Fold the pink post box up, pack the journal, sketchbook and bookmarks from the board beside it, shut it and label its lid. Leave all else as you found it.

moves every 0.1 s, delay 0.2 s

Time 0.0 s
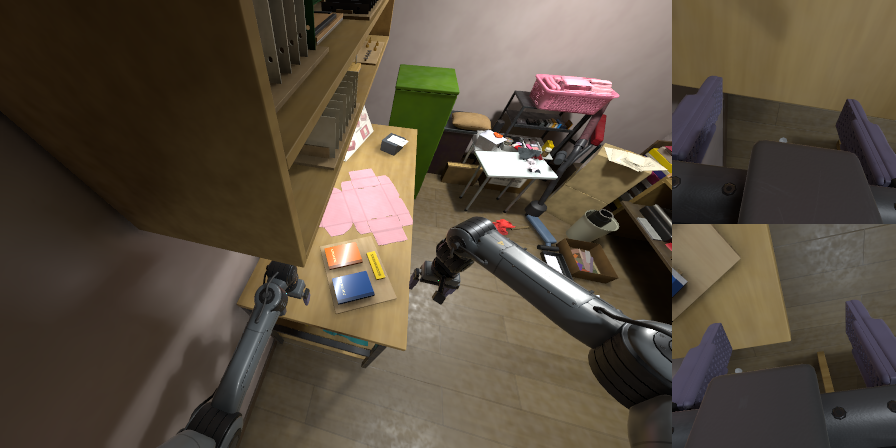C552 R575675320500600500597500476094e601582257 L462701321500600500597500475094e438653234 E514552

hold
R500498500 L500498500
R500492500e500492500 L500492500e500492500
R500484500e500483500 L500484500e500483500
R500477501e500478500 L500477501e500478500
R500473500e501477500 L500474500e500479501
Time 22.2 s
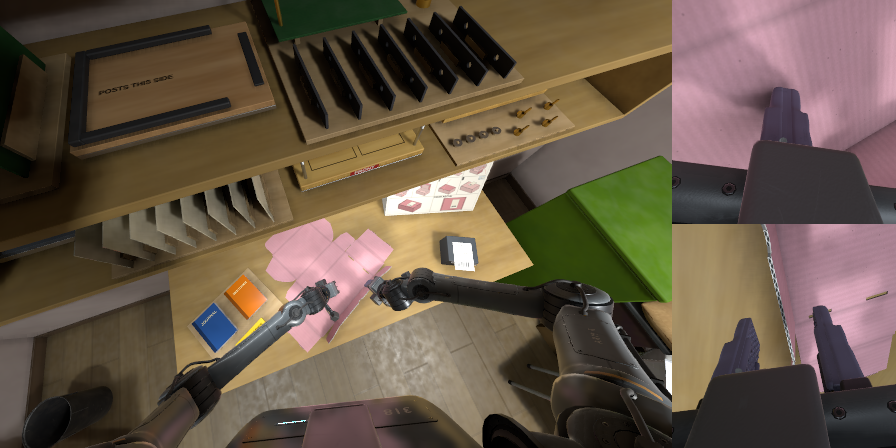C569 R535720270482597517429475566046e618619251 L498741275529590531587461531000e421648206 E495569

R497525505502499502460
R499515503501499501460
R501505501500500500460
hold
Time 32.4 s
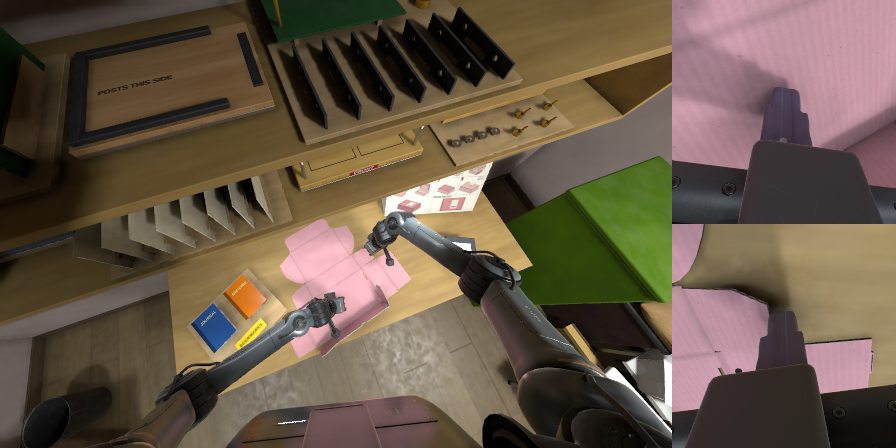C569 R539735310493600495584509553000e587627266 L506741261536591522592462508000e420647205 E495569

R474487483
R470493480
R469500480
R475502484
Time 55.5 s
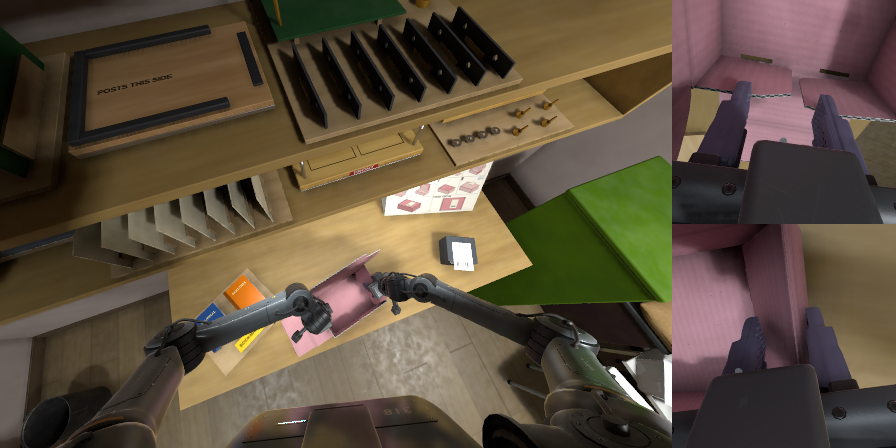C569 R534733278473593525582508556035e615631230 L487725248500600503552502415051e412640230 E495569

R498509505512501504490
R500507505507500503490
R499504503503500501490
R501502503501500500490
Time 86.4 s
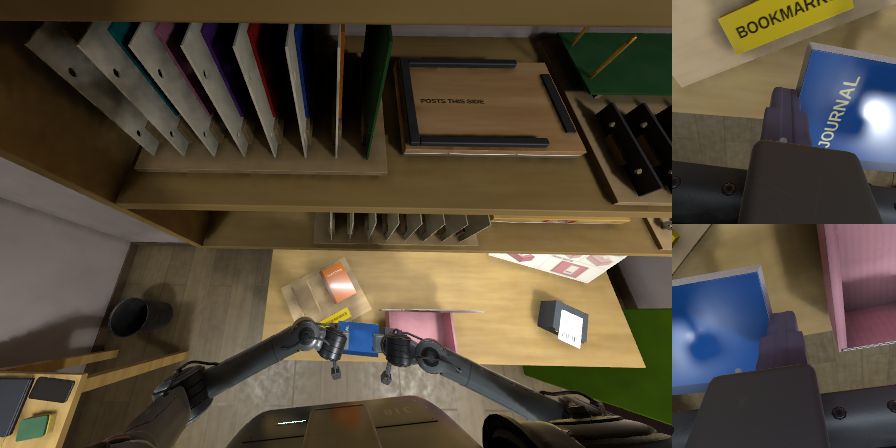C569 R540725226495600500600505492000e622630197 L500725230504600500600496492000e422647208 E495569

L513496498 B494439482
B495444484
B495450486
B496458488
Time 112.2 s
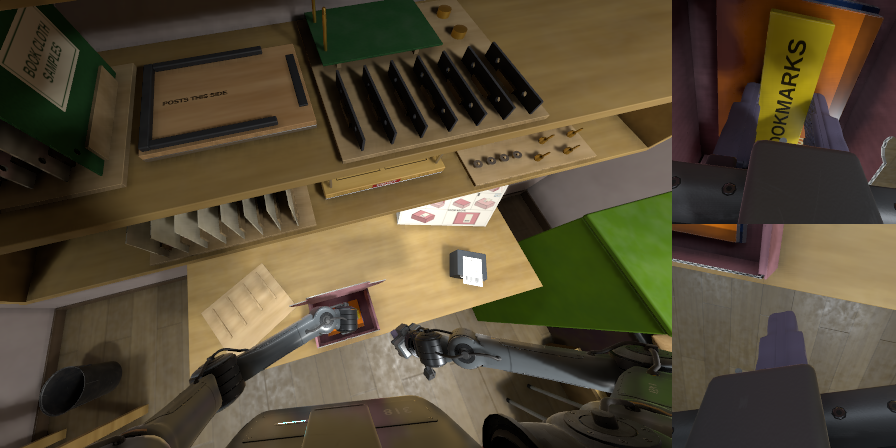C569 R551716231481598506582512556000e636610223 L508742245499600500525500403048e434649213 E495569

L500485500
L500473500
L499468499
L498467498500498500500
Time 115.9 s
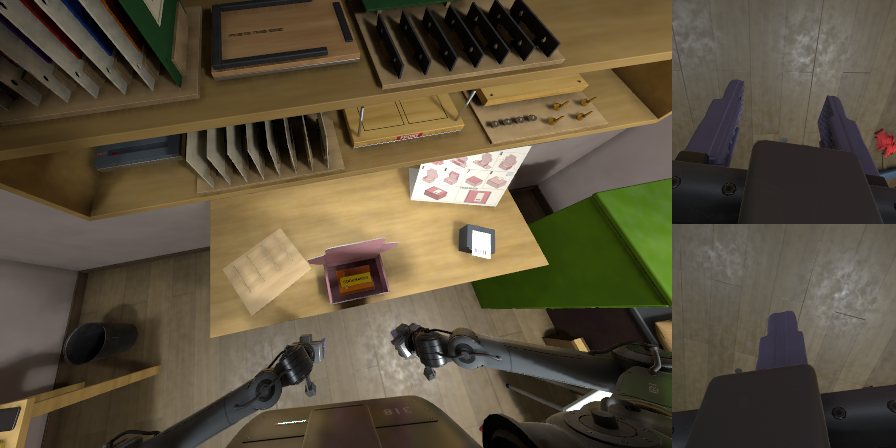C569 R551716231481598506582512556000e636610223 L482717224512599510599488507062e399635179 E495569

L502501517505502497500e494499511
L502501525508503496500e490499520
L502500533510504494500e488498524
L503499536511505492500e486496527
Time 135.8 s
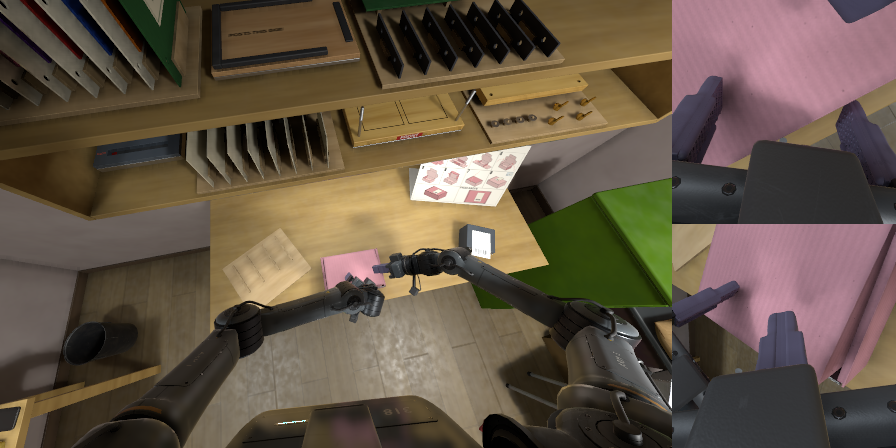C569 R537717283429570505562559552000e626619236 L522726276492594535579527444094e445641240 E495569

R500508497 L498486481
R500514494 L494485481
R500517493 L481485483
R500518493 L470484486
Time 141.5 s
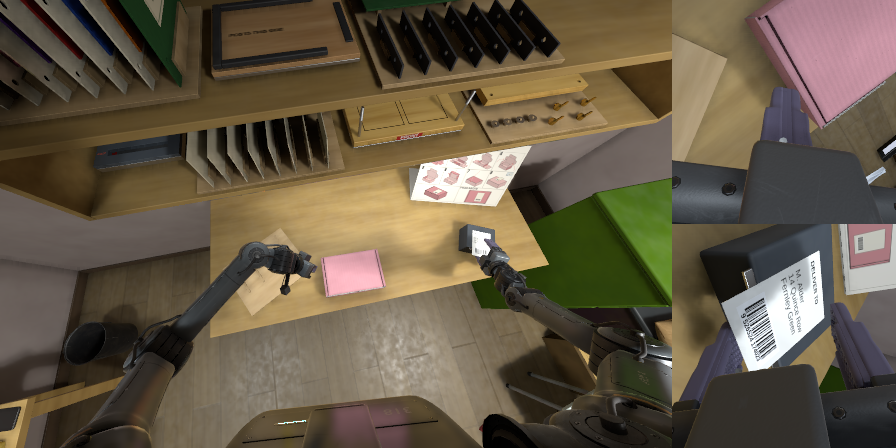C569 R655728311518567572516426565058e632614229 L480715288537593506580471448000e406637228 E495569

R502497508501500500460
R502498508502500500469
R499501500500500500500
hold
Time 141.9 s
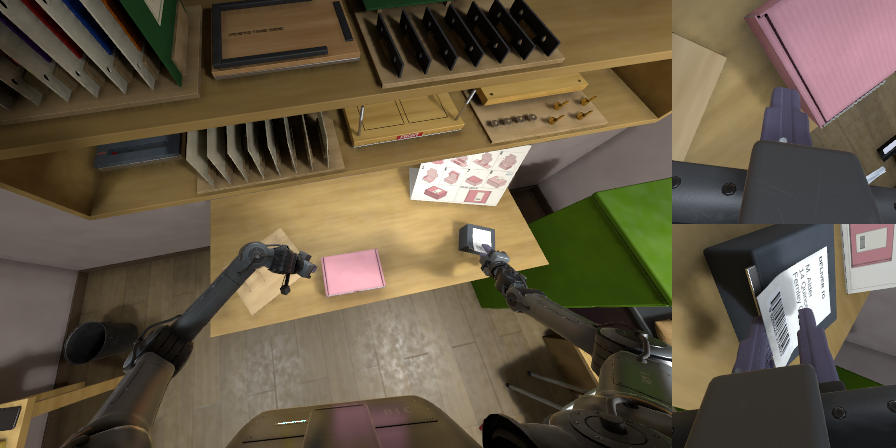C569 R655728313518567572516426565010e632614229 L480715289537593506580471448000e406638228 E495569

hold
hold
hold
hold
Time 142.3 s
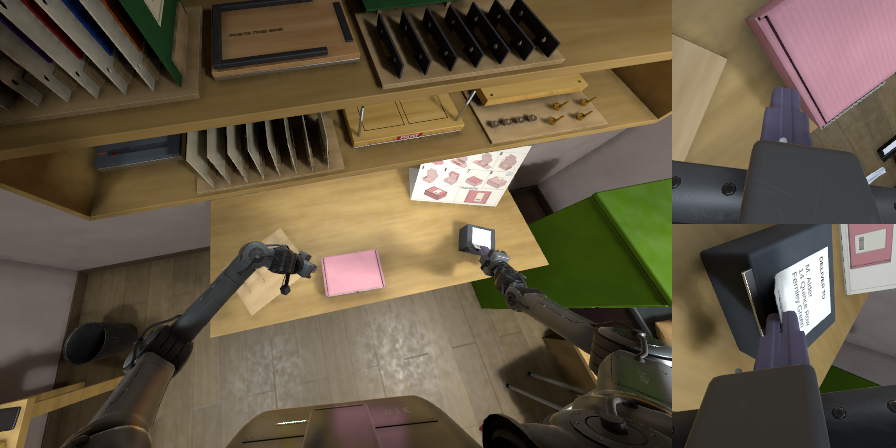C569 R655728312518567572516426565000e632614229 L480715288537593506580471448000e406637228 E495569

R499498498
R498490494
R495483491
R487478486
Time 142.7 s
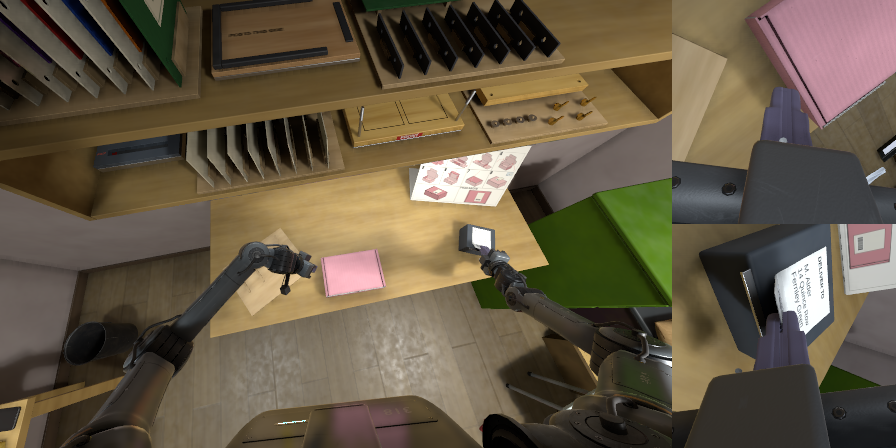C569 R655727312518567572516426565000e634611228 L480715288537593506580471448000e406638228 E495569

R478477481
R476475483
R479479487
R489489493
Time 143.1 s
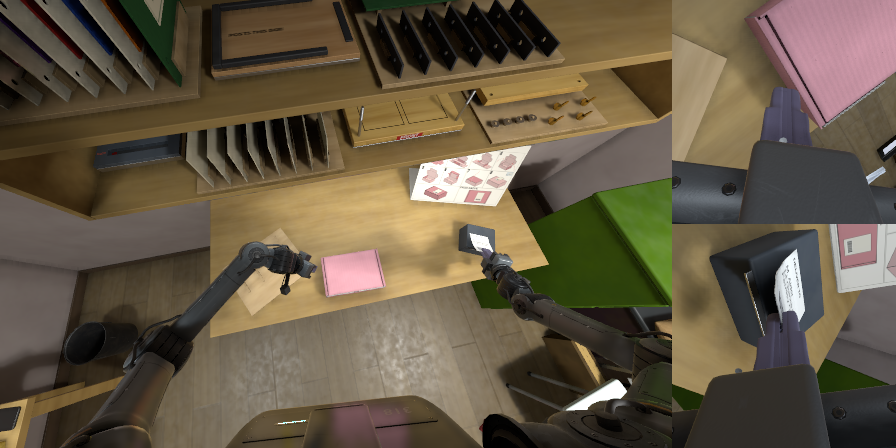C569 R648717305518567572516426565000e641600224 L480715288537593506580471448000e406638228 E495569

R497498499
hold
hold
R476496496500498500500
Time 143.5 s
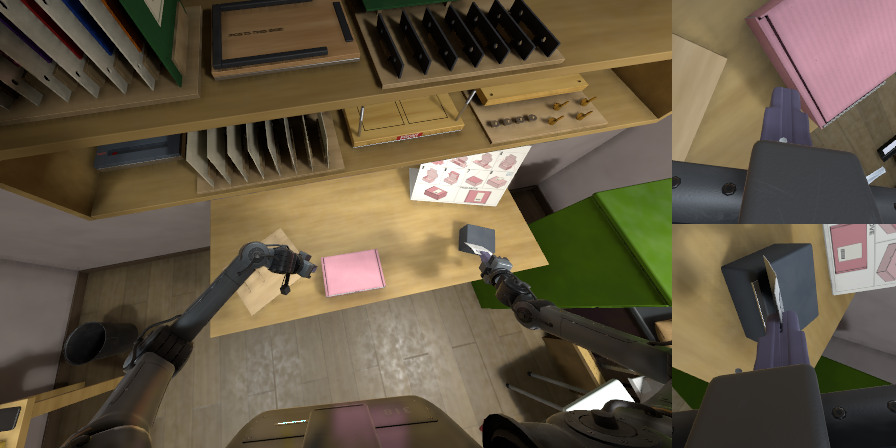C569 R644713303518567572516426565000e642597223 L480715288537593506580471448000e406638228 E495569

R452492492500495500500
R443492490500495500500
R444493492501495500500
R444495493501495500500
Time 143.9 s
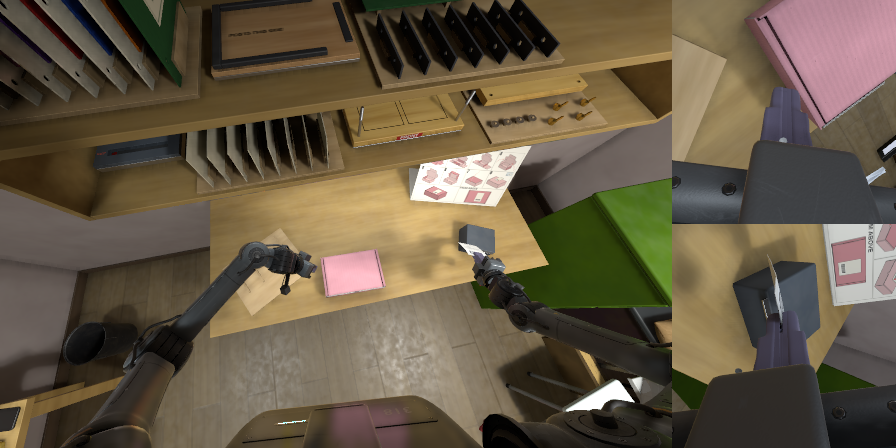C569 R630711300515567573513426566000e643596223 L480715288537593506580471448000e406638228 E495569

R444497492500495500500e494514502
R443498492500494500500e491518504
R444499493500494500500
R444501492500495500500
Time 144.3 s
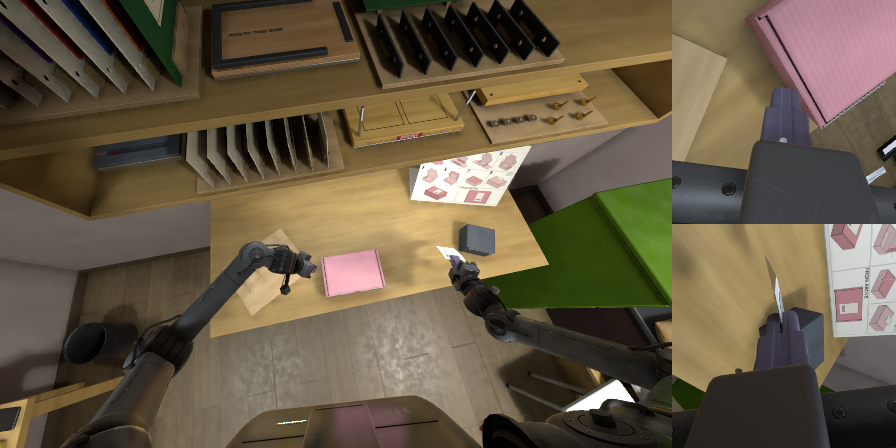C569 R606708297509567574508426566000e640602223 L480715288537593506580471448000e406637228 E495569

R443501492500495500500
R443500493500495500500
R444500493500495500500
R444500493501495501500
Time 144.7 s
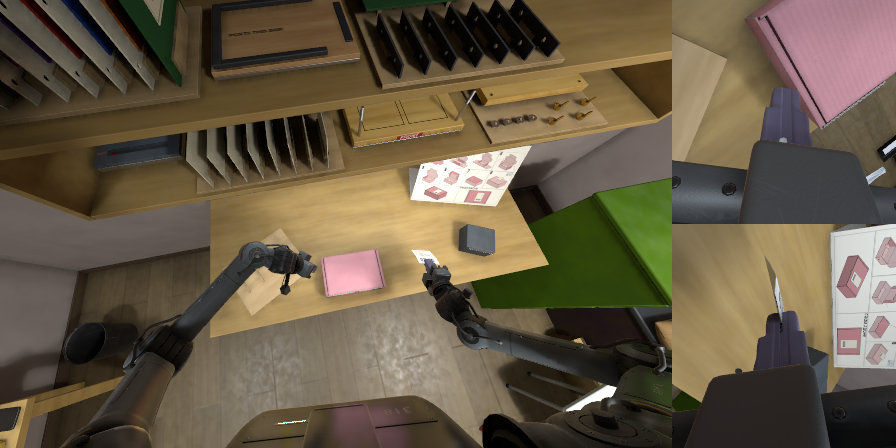C569 R580708293503567574502426567000e633614223 L480715288537593506580471448000e406637228 E495569

R444501492501494501500
R444502492500494500500e471529504
R444502492500495500500e467528505 L502501501
R443503493500495500500 L513506506
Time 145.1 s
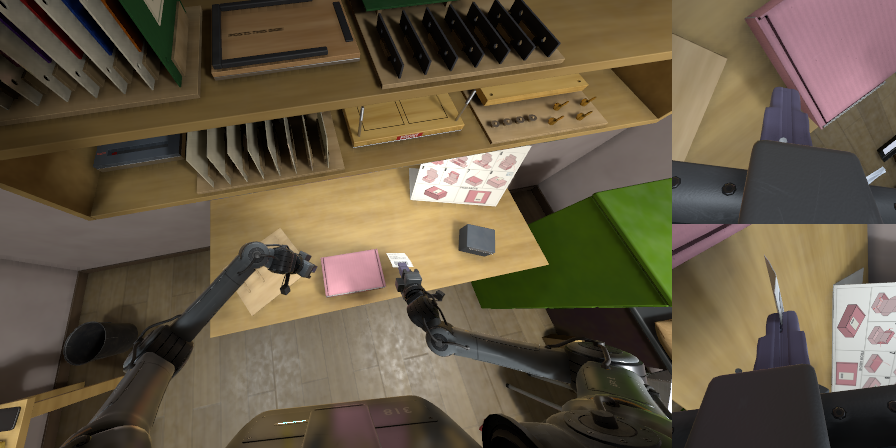C569 R556709290496567574497425567000e621627223 L480715288537593506580471448000e406638228 E495569

R445505491500495500500 L525511511
R451506492500495500500 L528511512
R458505493500496500500 L524509510500499500500
R467504495500497500500 L518507507
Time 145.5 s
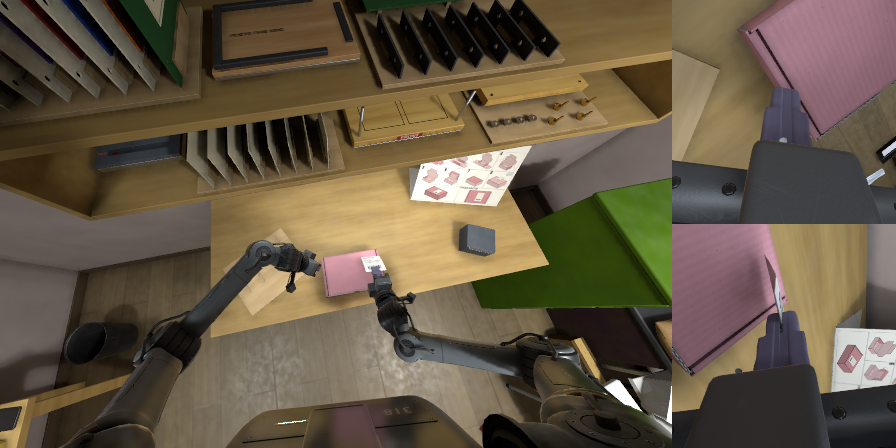C569 R531711286491567574492425566000e606639223 L487718292537593505580471448000e414639233 E495569

R478503496500498500500 L513505505
R489501498 L506503502
L502501501
hold
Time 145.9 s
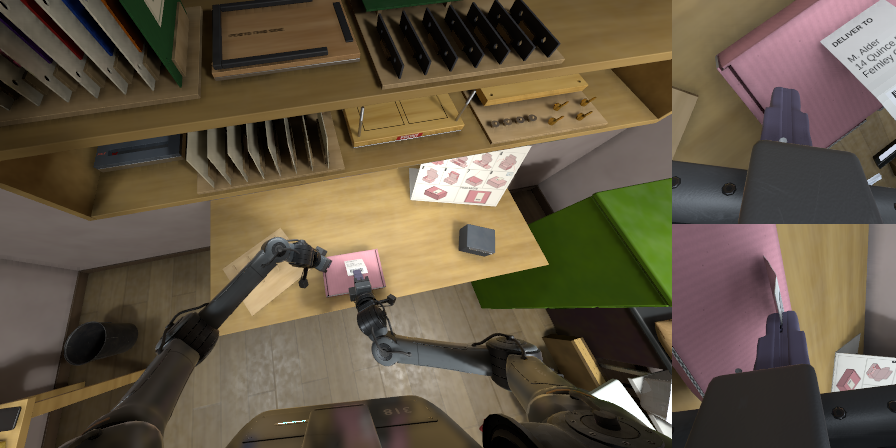C569 R518712284488566574489425566000e598643223 L494721294537593506580471448000e419640235 E495569

hold
R501511495e499501501
R502521491 L502500501
R502525490 L515502503
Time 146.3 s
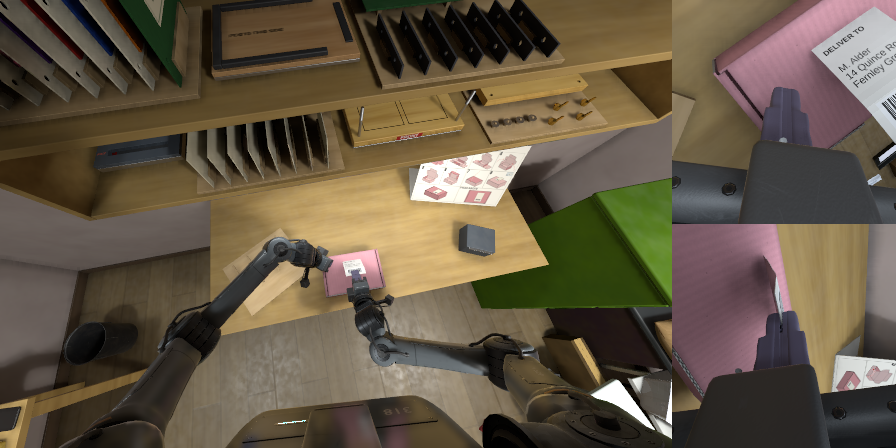C569 R518714284488567574489425566000e597643223 L494721295537593506581471448000e419640235 E495569

R501525490 L530503507
R502525492 L538504508
R501524494 L536507508
R501515496 L530516506
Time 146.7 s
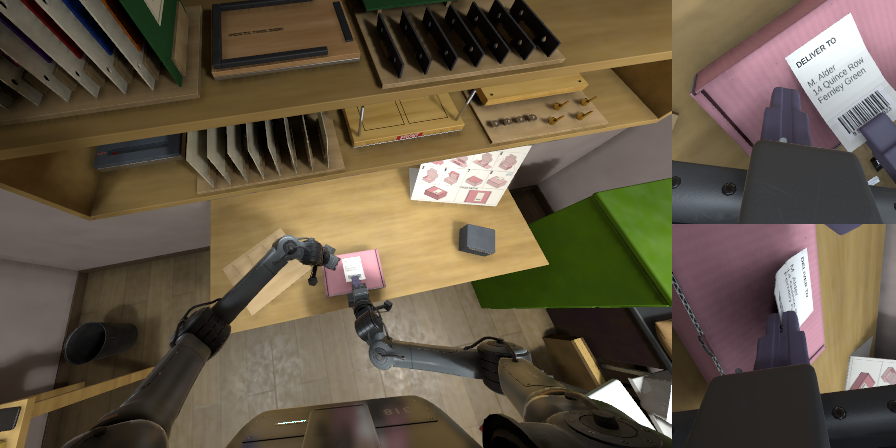C569 R519725280488566574489425565000e594645220 L505722297537593506580471448000e428640239 E495569

L524523504
L514519501
L504511500
L499506500
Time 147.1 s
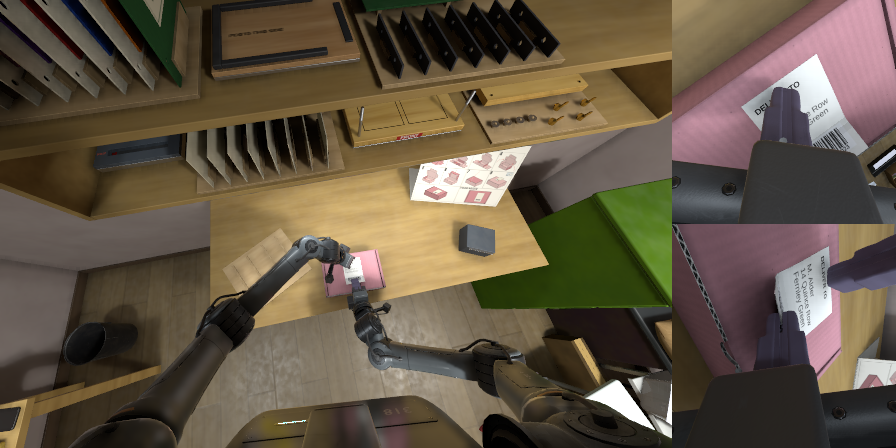C569 R519728279488566574489425565000e592645220 L516730299537593505580471448000e440639243 E495569

R500501499499500500510 L499506500
R500499499
R500497499
hold
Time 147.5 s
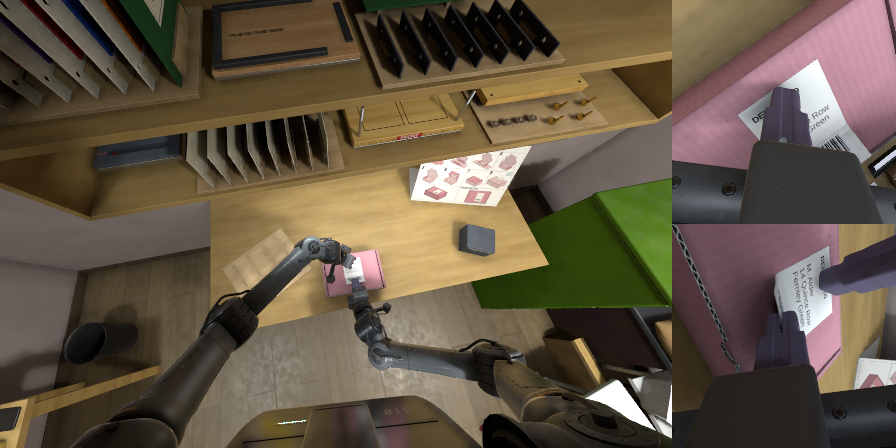C569 R519729279488566574489425565000e592645220 L516731299537593505580471448000e441639243 E495569

R500496497
R501492492
R502487487
R504485483
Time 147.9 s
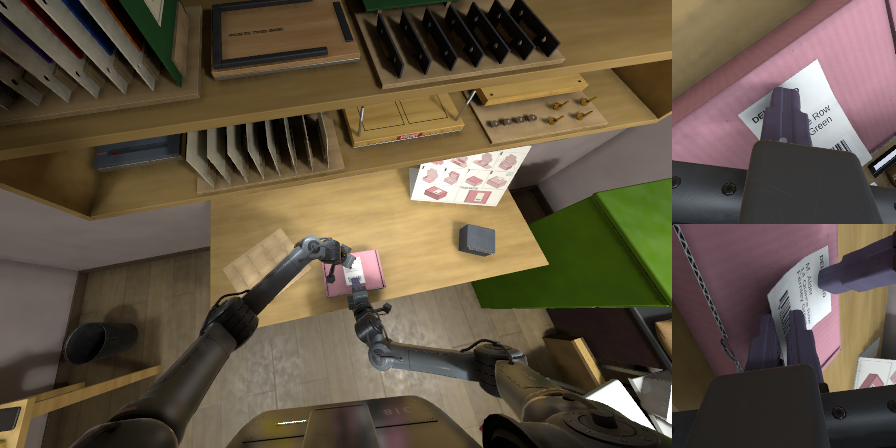C569 R519726277488566574489425566010e594645219 L516731299537593505580471448000e441639244 E495569

R504488481
R505503468e501500487
R506519457e494503481
R504532468e487505484
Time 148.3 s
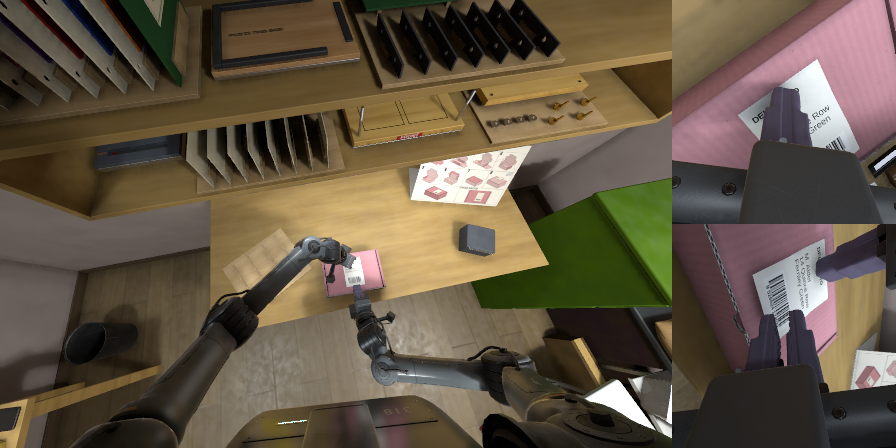C569 R521723267488567574489425566010e596644215 L516731299537593505580471448000e441639244 E495569

R501537489
R500532506
R499523512
R498513516
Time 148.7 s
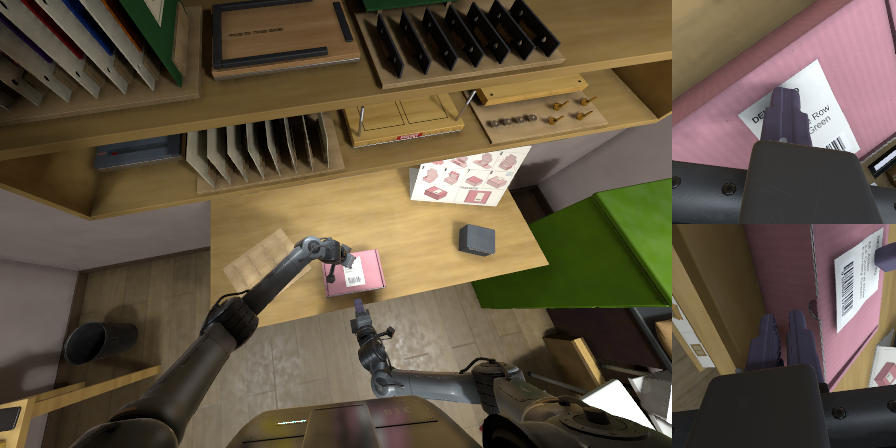C569 R522738260488566574489425565010e589647210 L516731299537593506580471448000e441639244 E495569

R498505514 L500505498
R500501508 L501505489
L502506478
R501501501 L504507469
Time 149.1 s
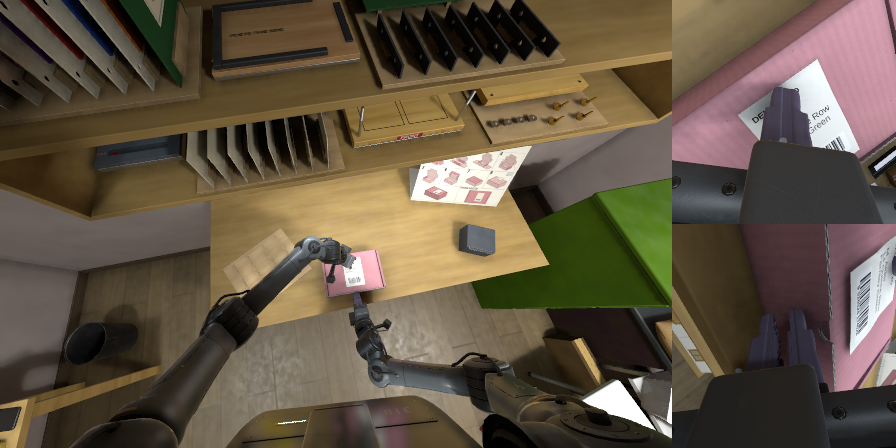C569 R521741265488566574489425566010e587647212 L516731299537593507581472448000e440640243 E495569

L504508465
L504508465
L504507465e492506485
L504507465
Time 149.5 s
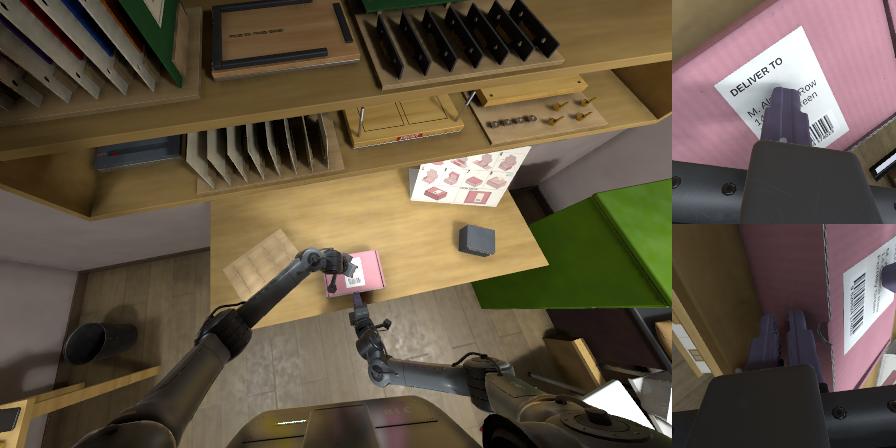C569 R521741265488566574489425566010e587647212 L517731289537593508581472448000e436643235 E495569

R500500501 L504506468
R501500497 L502498479
R501500494 L499490494
L497486522
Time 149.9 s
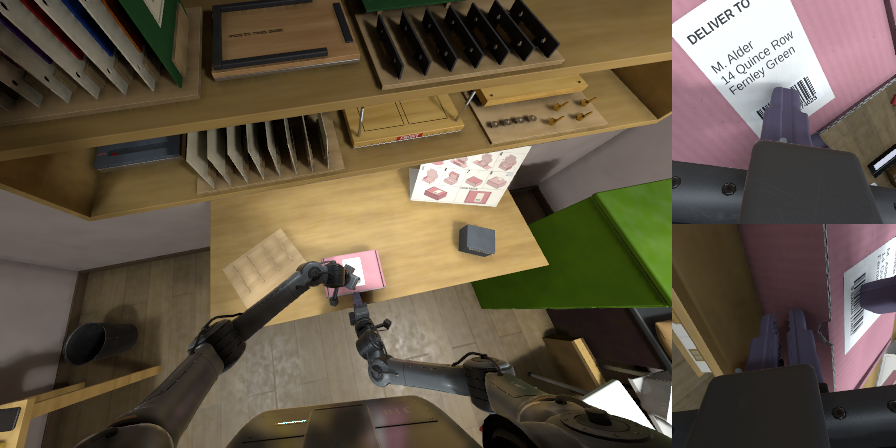C569 R521741265488566574489425566010e587647212 L518731279537593506581472448000e432645230 E495569

R500500499 L495491540
L494499546
L493506541
L496509526
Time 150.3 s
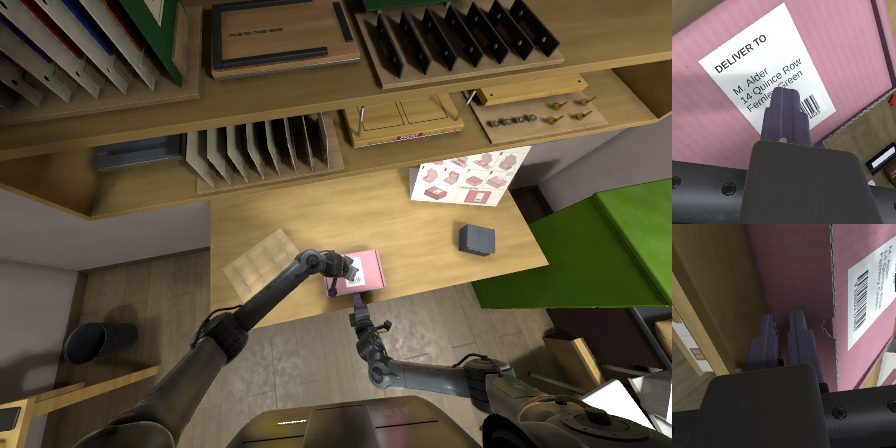C569 R521741264488566574489425566010e587647212 L517728293537593506581471448000e436642238 E495569

L498510510
L499509501
L499507500
hold
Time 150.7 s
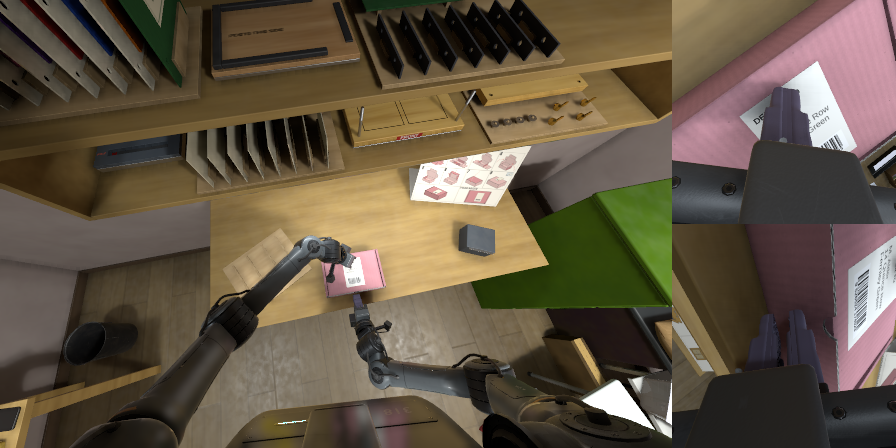C569 R521741264488567574489425566010e587647212 L516731300537593505580471448000e441639244 E495569

hold
R511486489500500500540 L493482496501497500500
R522471479500500500540 L485460491502495500540e464508482
R532467481500500500540 L471459483502494500540
R539469493500500500540e544480503 L457470478502493500540
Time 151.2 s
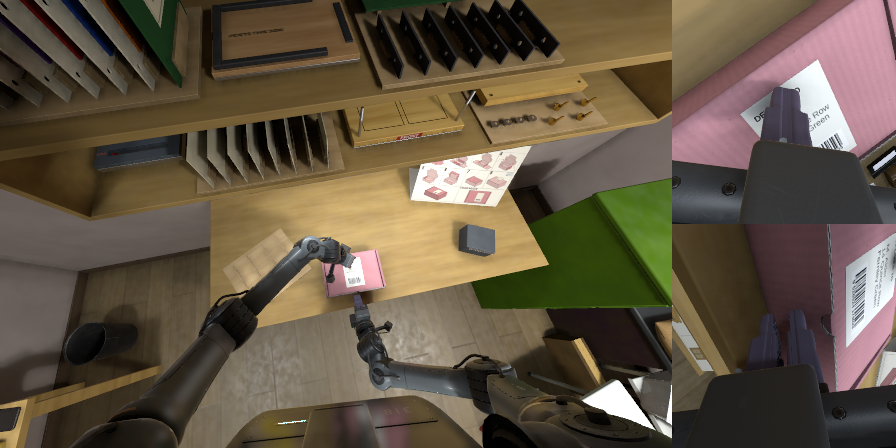C569 R524737261488567574489425566010e594645210 L513725299537593507582471450000e433641240 E495569

R543472501500500500532e544476508 L449479473502493500540
R544474505 L448483472502494499540
R541477506 L452486474501495499540
R536479506 L458488477501495500540
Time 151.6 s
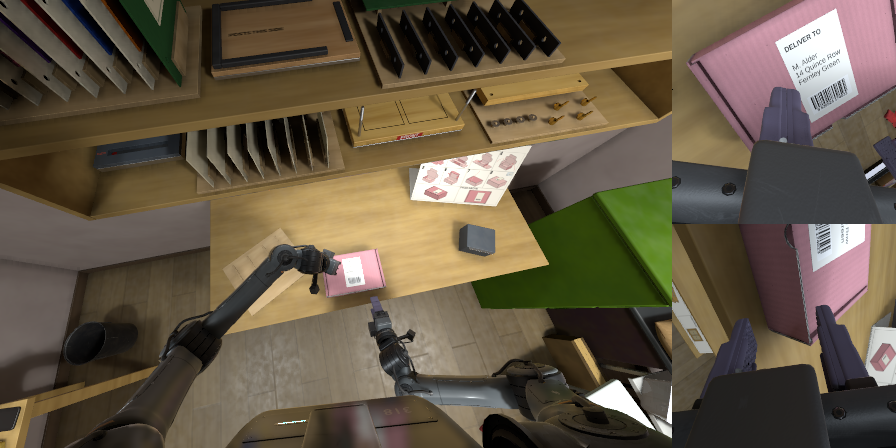C569 R541724258488567573489426566061e614635212 L495713289536592514586473458013e411641224 E495569

R527484505 L468491482501496500500
R519490503 L478494487501497500500
R510495502 L488497494
R504498501 L496499498
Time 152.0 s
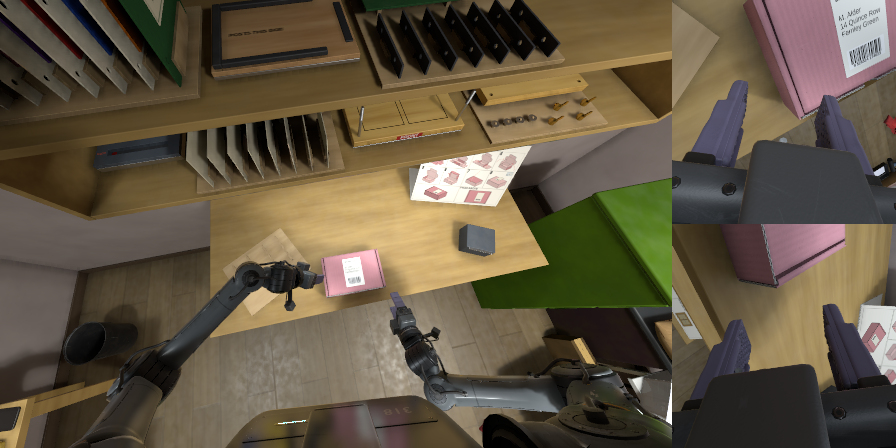C569 R555716260488567573489426566061e624625214 L478708280535592518589473463060e398637213 E495569

hold
hold
hold
hold
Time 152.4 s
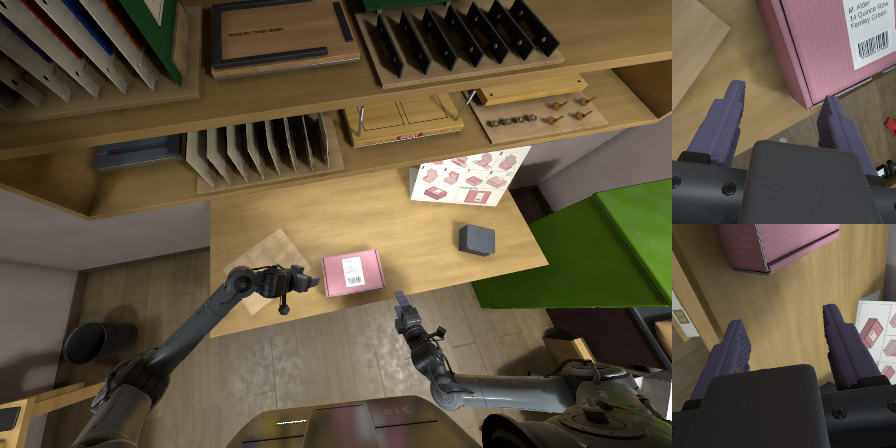C569 R557715260488567573489426566061e625625214 L476707279535592519589473464060e397637212 E495569

hold
hold
hold
hold
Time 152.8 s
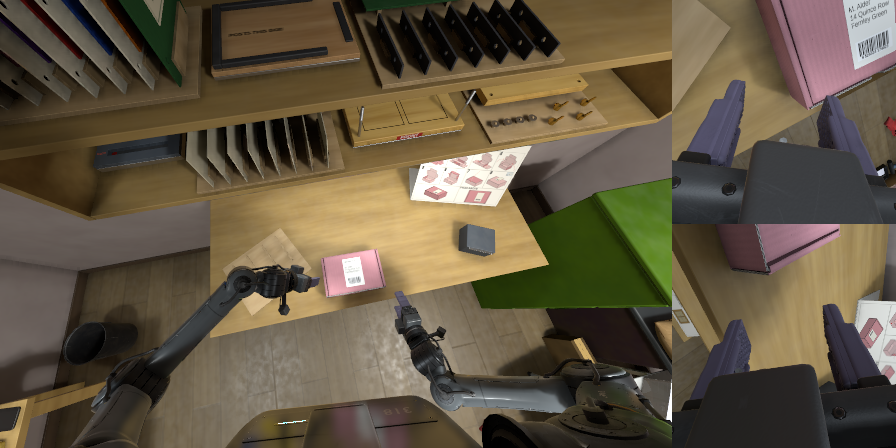C569 R557715260488567573489426566061e625625214 L476707279535592519589473464060e397637212 E495569

hold
hold
hold
hold
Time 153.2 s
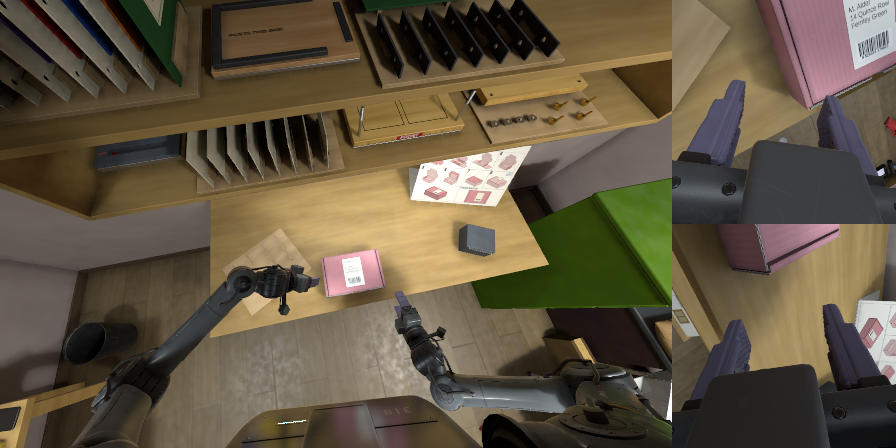C569 R557715260488567573489426566061e625625214 L476707279535592519589473464060e397637212 E495569

done
